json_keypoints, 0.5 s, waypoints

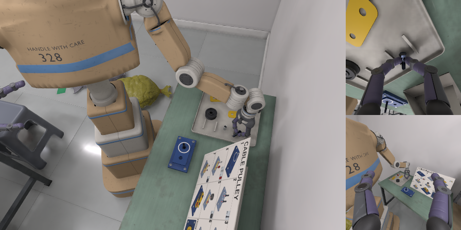R 301 -115 522, -13 99 -7, 99 13 0, 126, tips 0 -74 146, 0 74 147. L 290 577 27, 5 -13 -99, 93 38 0, 4, tips 0 11 146, 0 -10 146. Base. Camera 735 254 993, -54 4 -84, 20 98 -8
{"right": {"points": [316.3, -234.0, 530.7, 228.5, -124.7, 522.2, 373.4, -105.9, 522.5], "thumb": [0.0, -74.4, 146.1], "index": [0.0, 73.6, 146.7]}, "left": {"points": [283.9, 592.4, 145.4, 301.0, 581.2, 26.5, 278.4, 572.1, 26.6], "thumb": [0.0, 10.5, 145.8], "index": [0.0, -10.5, 146.4]}, "base": [0.0, 0.0, 0.000]}

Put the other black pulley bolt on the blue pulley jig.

{"right": {"points": [316.4, -234.0, 530.7, 228.6, -124.6, 522.1, 373.5, -105.9, 522.5]}, "left": {"points": [284.4, 597.4, 145.1, 294.9, 580.0, 26.4, 274.9, 579.4, 26.4], "thumb": [0.0, 2.3, 142.2], "index": [0.0, 2.1, 141.3]}, "base": [0.3, 0.1, 0.000]}
